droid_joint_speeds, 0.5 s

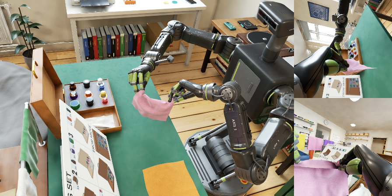R joints 95 41 -96 93 103 3 17, 606 -8 983, 30 79 -53, 65 24 72, 0, tips 14 41 126, 25 49 125, 5 48 125, -10 43 56, -22 42 51. L joints 65 32 -31 121 62 -80 -20, 494 74 988, 66 -8 -75, -20 94 -28, 0, tips 14 -45 125, 26 -49 125, 6 -53 128, -10 -42 56, -22 -42 51. Torso joints 236. Base. Camera 840 666 1635, -27 -67 -69, -95 30 8

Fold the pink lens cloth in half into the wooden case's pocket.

[0.20, -0.16, 0.06, -0.29, -0.04, -0.67, -0.07, 1.00, 0.000, 0.000, 0.000, 0.000, 0.000, 0.000, 0.000, 0.000, 0.000, 0.000, 0.000, 0.000, 0.000, 0.000, 0.000, 0.02, -0.28, -0.24, 0.10, -0.82, -0.14, 0.65, 1.00, 0.000, 0.000, 0.000, 0.000, 0.000, 0.000, 0.000, 0.000, 0.000, 0.000, 0.000, 0.000, 0.000, 0.000, 0.000, 0.000, 0.000, 0.000, 0.000]
